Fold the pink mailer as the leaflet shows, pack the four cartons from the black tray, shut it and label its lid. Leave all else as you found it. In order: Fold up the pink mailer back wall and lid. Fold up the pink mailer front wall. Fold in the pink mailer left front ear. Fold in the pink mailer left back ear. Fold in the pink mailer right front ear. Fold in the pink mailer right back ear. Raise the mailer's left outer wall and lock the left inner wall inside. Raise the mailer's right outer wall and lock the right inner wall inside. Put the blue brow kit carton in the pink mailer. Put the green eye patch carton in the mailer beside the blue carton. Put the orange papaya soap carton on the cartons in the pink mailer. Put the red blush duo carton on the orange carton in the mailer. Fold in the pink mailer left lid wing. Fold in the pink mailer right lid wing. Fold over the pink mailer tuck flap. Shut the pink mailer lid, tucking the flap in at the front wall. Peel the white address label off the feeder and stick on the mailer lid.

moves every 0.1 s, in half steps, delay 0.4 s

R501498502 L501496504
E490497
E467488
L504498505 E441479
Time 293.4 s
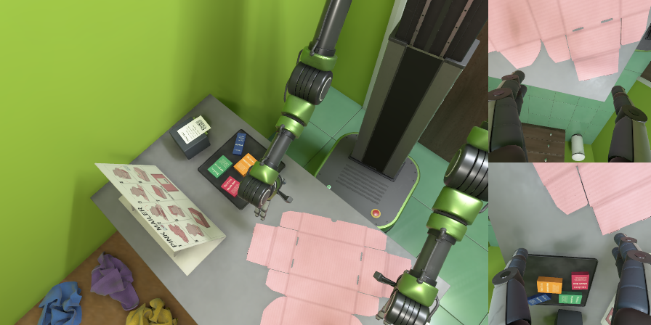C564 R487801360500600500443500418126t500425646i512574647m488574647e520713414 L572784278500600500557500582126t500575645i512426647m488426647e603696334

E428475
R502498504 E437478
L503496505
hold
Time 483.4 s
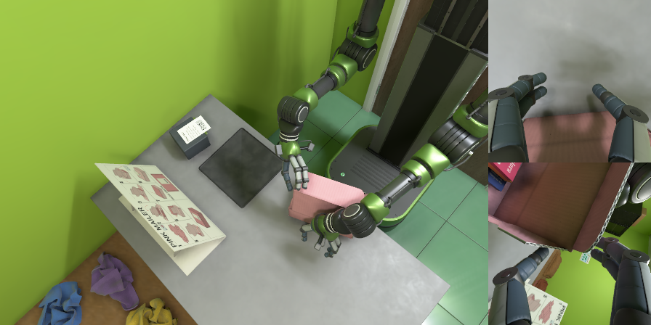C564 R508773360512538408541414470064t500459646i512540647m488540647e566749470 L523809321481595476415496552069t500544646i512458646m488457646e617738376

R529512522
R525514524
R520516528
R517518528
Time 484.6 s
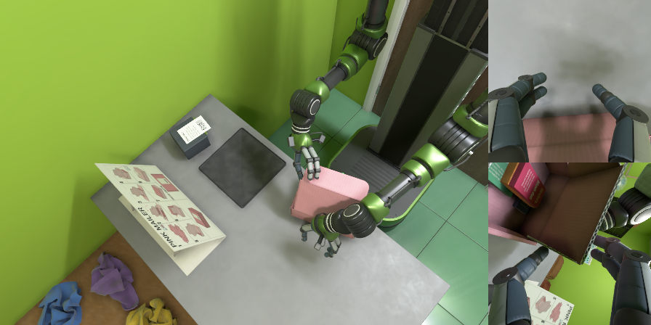C564 R517780371512537408540414470065t500459646i512542647m488540647e576750482 L523809321481595476415496552069t500544646i512458646m488457646e617738376

Ri500495500
hold
R503502506503500503500 L505498506
R507510513503502506500i500494500 L512498516500498500500
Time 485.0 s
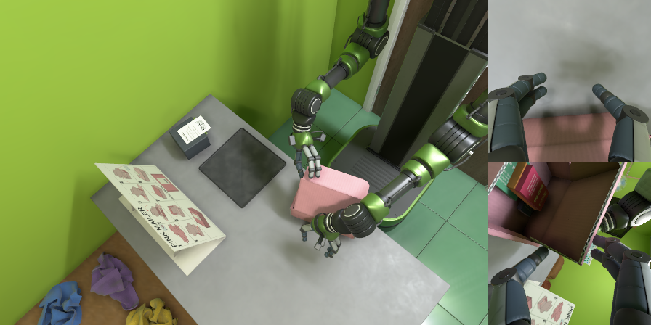C564 R518781372512537408540414470065t500459645i512542647m488540647e576750482 L523809321481595476415496552069t500544646i512458646m488457646e617738376

R511516520505502509500i500496500 L520500525
R512520527505500512500 L523498531500496500500
R510520529507500513500i500495500 L524498532
R510522529506498516500 L524498532500496500500
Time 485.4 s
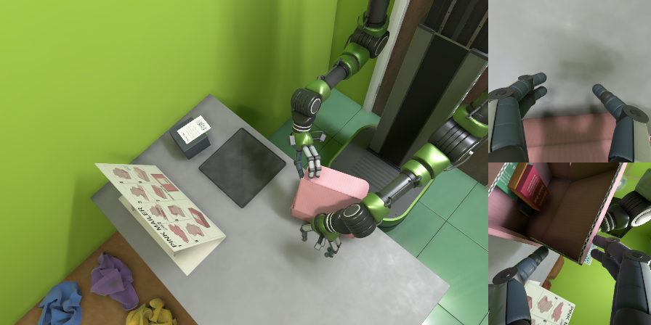C564 R518781372512538408541414470065t500459646i512542647m488540647e577750483 L523809321481595476415496552069t500544646i512458646m488457646e617738376

R508518523507500513500i500494500 L520500528
hold
hold
L503498503
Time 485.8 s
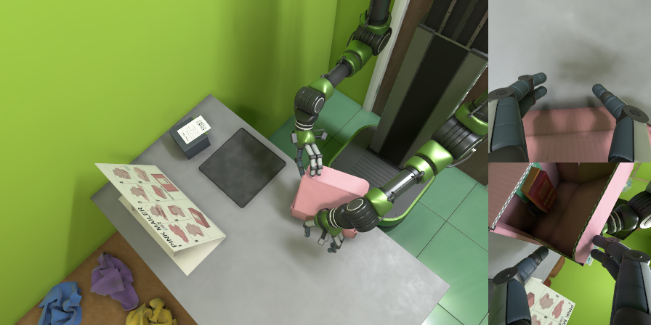C564 R519784377509541409546418467065t500459646i512542647m488540647e580749486 L527809326482595475414496550069t500544646i512458646m488457646e622742381

Ri500494499
hold
R503502503501500501500i500493499
R504508507503500506500 L503498506
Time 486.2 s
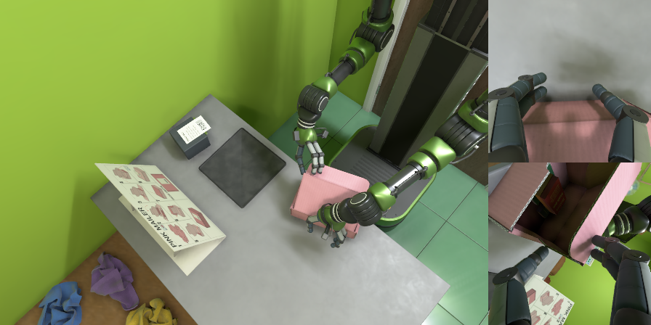C564 R520786379507544410549420465065t500459646i512541647m488540647e581749488 L528809328482595475413496549069t500544646i512458646m488457646e624743382

R506516516504500510500i500496500m500499500 L505498509
R508522520507500513500t500501500 L507500513
R508526523507502513500 L508500514
R509528522507502513500 L508500514500502500500
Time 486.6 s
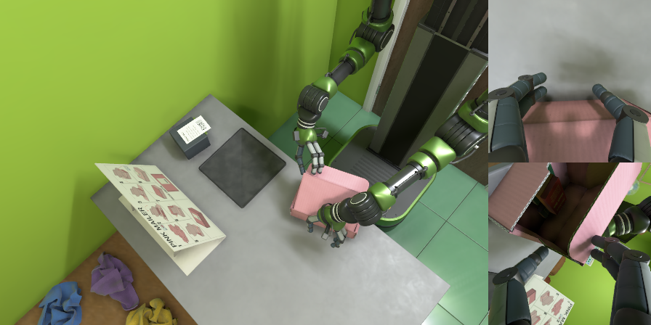C564 R520786379507544411550421465064t500459646i512540646m488540647e581749488 L529809328482595475413496549069t500544646i512458646m488457646e624743383

R508530520507502513500 L508498514
R509532519507500513500i500495500 L507498513
R508530517505500512500 L507498513
R505522512 L507500510
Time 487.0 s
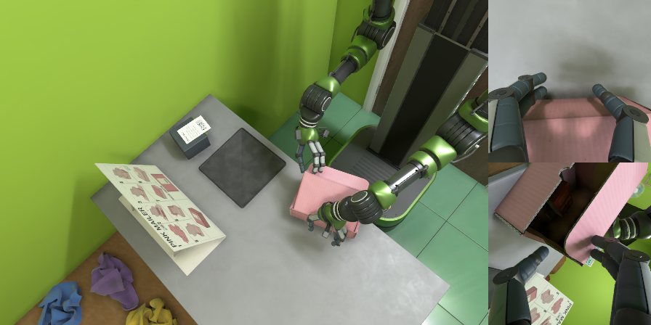C564 R521790382504547412555425462064t500459646i512541647m488539647e583748492 L529809330482595475413497550069t500544646i512458646m488457646e626744384

R503512506503500506500i500496500
hold
hold
hold
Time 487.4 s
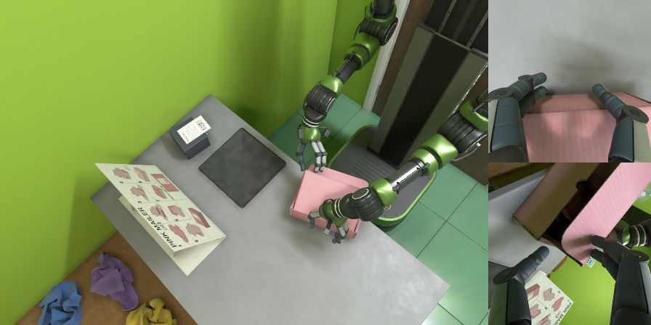C564 R522795385501550413559430460063t500459646i512539647m488539647e585748494 L530809332482595475414496550069t500544646i512458646m488457646e627744385

R498486491
R492470483i500497500
R488456473500500500500
R487452471i500498500
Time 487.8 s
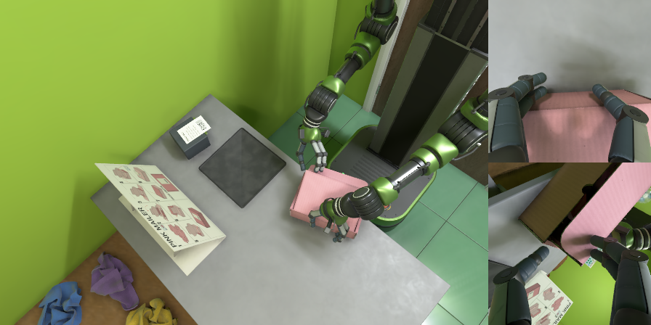C564 R522796385500550414560431460063t500459646i512539647m488539647e585748495 L531809333482595475414497550069t500544646i512458646m488457646e627744385

R488448473i500499500
R490444477
R491438487
R492432497i500498500 L501498501
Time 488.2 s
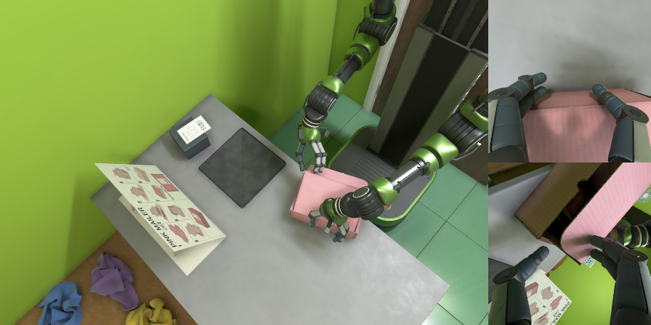C564 R520791383500550414560431460062t500459646i512538647m488539647e583748492 L531809333482595475414497550069t500544646i512458646m488457646e627744385

R493428504502504493500t500502500i500499500m500499500
R493428507503508483500t500504500i500498500m500497500
R491438505504514472500i500497500
R491450502506518465500m500497500
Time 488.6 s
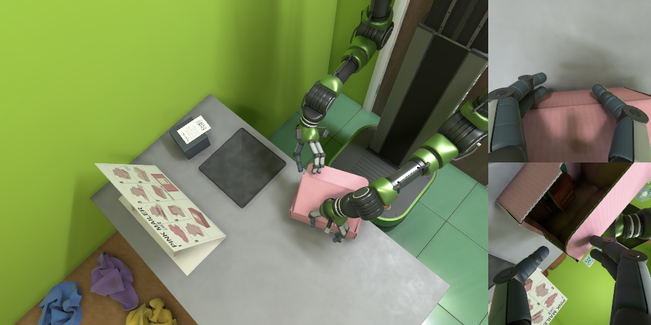C564 R518782379500551414560431460062t500459646i512538647m488539647e581749489 L531809333482595475414497550069t500544646i512458646m488457646e627744385

R491460502507520461500t500502500
R491464502507522458500t500507498i500495499m500495499
R493466501507522458500t500501500i500499500m500499500
R496466501507522458500t500504499i500496499m500497499
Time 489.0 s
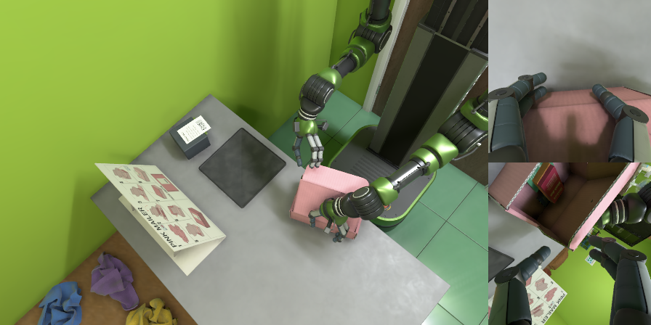C564 R517772380501552415551426456057t500463646i512535647m488537647e578750485 L531809333482595475414497550069t500544646i512458646m488457646e627744385

R507468496509522459500t500502500i500497500m500497500
R525470488507520461500t500504500m500495500
R560480474505514473500t500501500i500499500m500499500
R594490460502508485500t500506499i500496499m500496499
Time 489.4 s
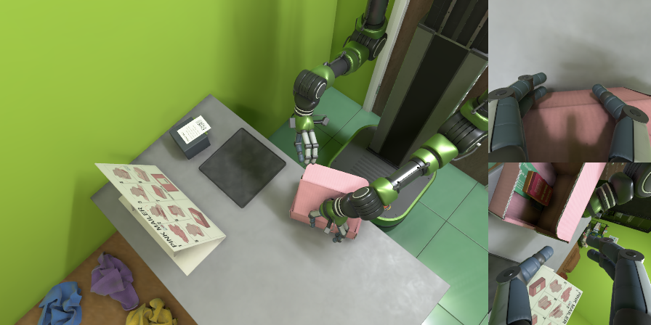C564 R515766380503555416527419448050t500466645i512532646m488534646e572750478 L530809333482595475414497550069t500544646i512458646m488457646e627744385

R619496449t500501500i500499500m500499500
R622498450t500505499i500496500m500496500
R592500464t500498501i500501501m500500501
R553500481
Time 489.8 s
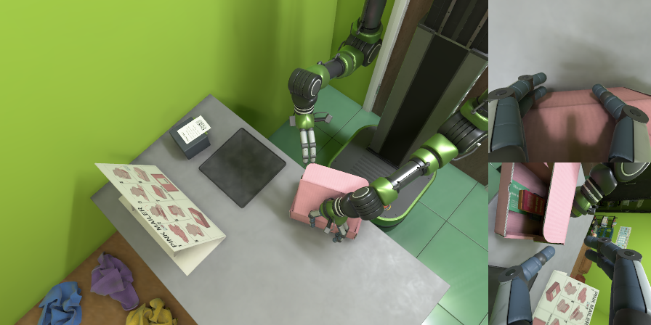C564 R520762377505557418505418443044t500469645i512530646m488531646e570750475 L530809333482595475414497550069t500544646i512458646m488457646e627744385

hold
hold
hold
hold
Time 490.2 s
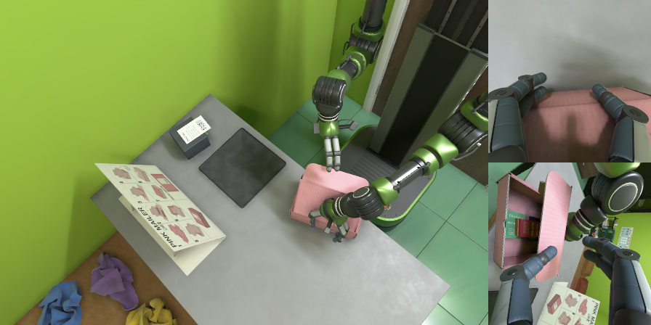C564 R538762370505557418504418443039t500472645i512527646m488528646e572750476 L531809333482595475414496550069t500544646i512458646m488457646e627744385

R495516494506496500500
R489532485513494502500
R491548487514494501500 L503498503500498500500
R496554496514496501500 L504500504500496500500
